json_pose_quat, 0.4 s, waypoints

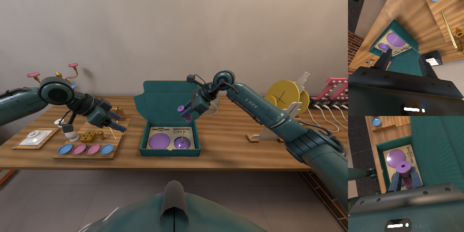R 517 -42 195, 15 60 -78, 99 -9 12, 24. L 447 220 195, 30 -41 -86, 82 58 1, 71. Base. Head 0 41. Camera 113 0 525, 75 0 -66, 0 -100 0
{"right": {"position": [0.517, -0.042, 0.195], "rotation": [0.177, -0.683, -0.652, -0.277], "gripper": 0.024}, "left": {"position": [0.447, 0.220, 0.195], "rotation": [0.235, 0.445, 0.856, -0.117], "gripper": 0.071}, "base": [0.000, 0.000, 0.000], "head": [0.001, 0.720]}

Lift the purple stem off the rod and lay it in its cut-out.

{"right": {"position": [0.534, -0.034, 0.161], "rotation": [-0.007, -0.717, -0.677, -0.162], "gripper": 0.018}, "left": {"rotation": [0.235, 0.446, 0.856, -0.118], "gripper": 0.064}}
